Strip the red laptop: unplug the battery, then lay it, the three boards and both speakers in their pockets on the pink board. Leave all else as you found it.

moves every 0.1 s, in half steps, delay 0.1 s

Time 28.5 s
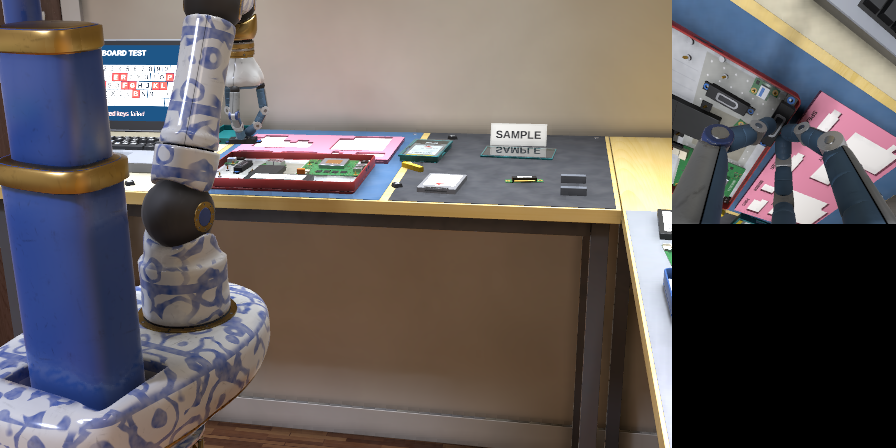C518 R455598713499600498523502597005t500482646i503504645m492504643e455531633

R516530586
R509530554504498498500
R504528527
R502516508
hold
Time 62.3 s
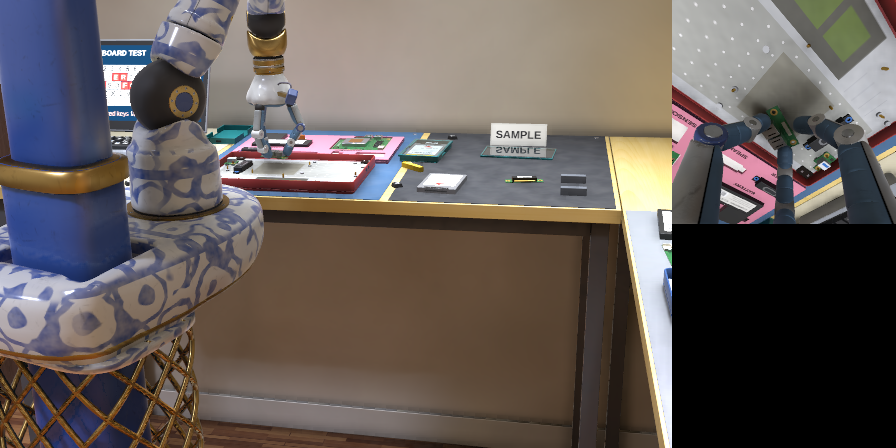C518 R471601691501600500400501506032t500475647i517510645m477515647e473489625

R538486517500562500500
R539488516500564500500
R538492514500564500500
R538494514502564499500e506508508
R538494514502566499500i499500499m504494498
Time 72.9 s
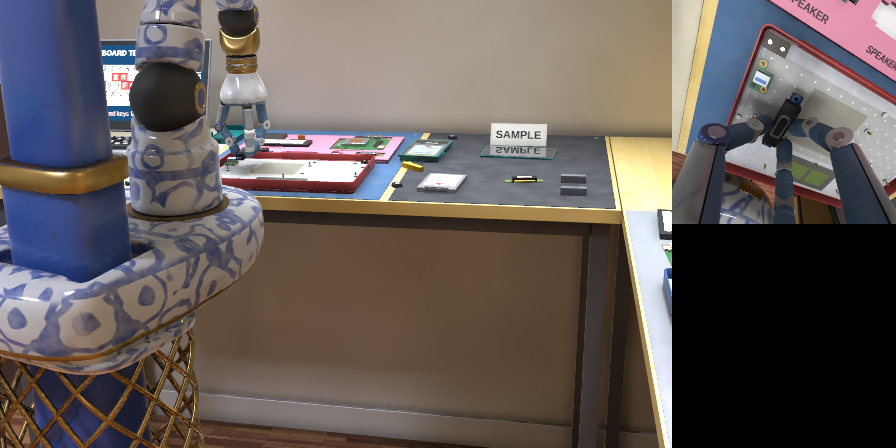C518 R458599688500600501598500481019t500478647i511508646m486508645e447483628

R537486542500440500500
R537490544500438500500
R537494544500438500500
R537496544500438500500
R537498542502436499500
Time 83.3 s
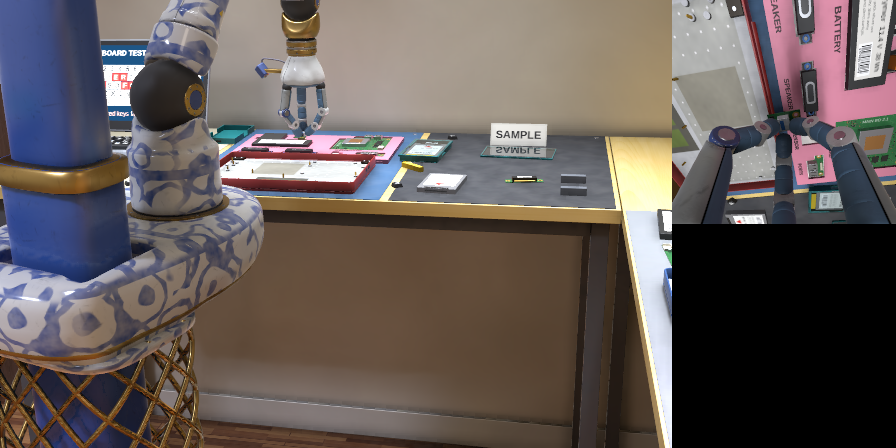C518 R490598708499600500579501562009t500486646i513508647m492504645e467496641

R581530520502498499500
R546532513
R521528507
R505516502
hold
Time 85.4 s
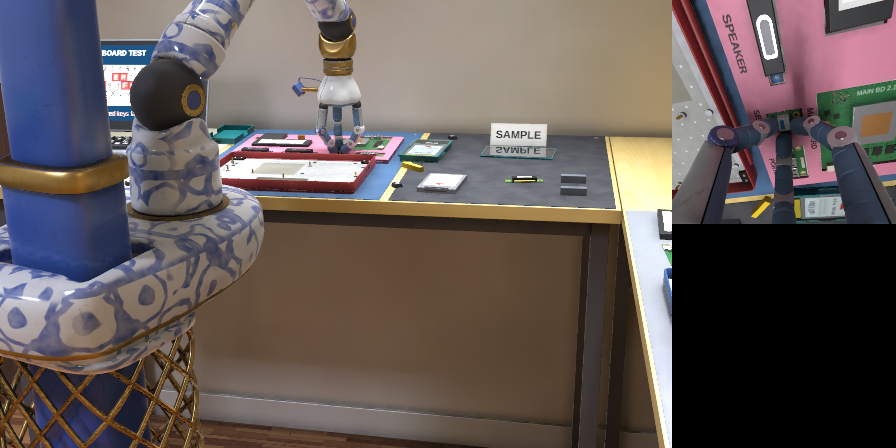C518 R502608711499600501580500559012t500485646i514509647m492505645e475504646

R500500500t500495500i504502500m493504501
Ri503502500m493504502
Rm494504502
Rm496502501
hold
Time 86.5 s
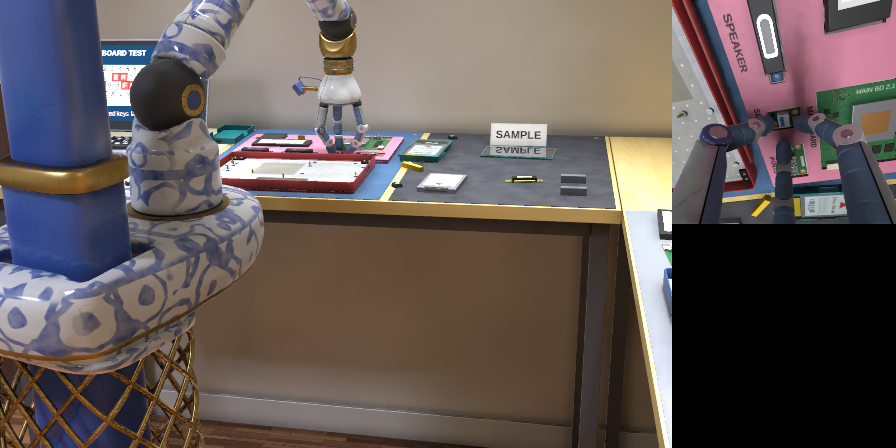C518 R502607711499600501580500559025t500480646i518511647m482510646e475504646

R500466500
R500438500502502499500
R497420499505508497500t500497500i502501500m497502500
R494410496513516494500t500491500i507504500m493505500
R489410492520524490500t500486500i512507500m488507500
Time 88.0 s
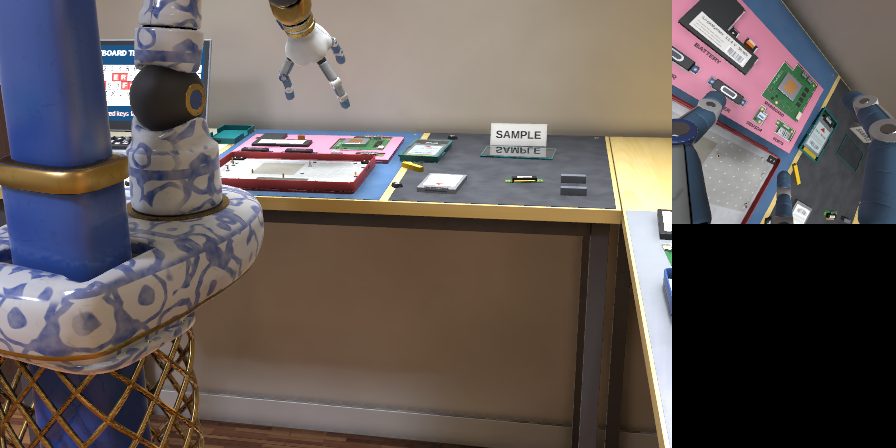C518 R495575708527578556596476486141t500421647i568539647m432539647e449478613

hold
hold
hold
R500500500500500500500
hold
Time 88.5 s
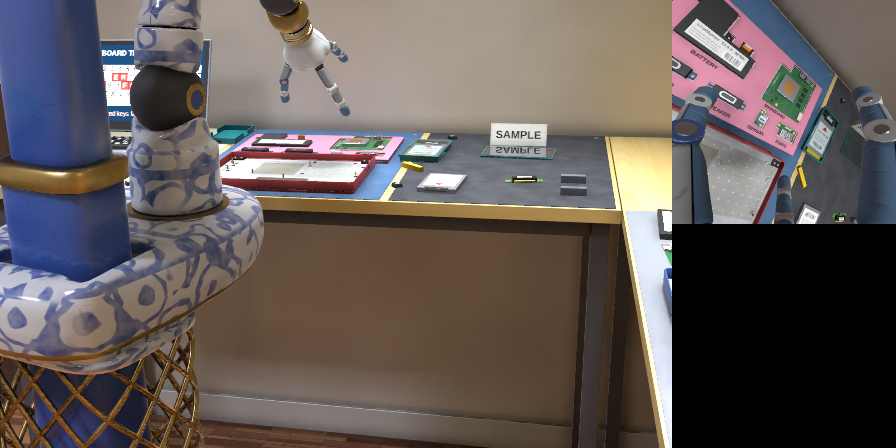C518 R495576707528577558596477484142t500418647i571541647m429541647e449478613

hold
hold
hold
hold
hold
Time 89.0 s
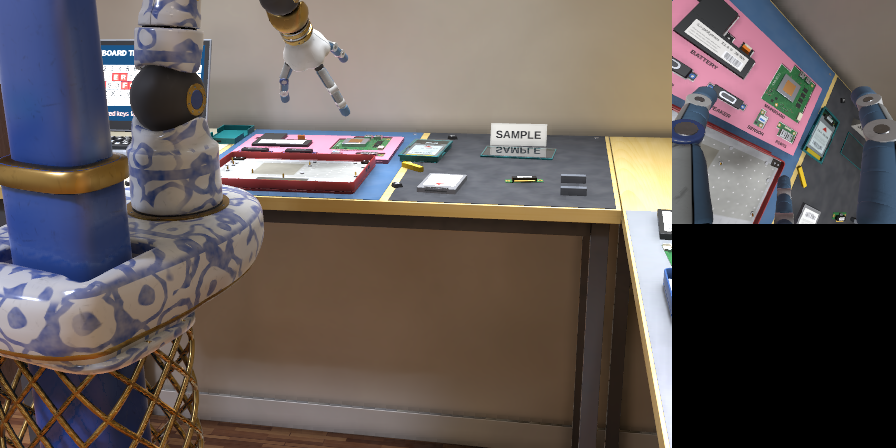C518 R495576707528577558596477484142t500418647i571541647m429541647e449478613

done
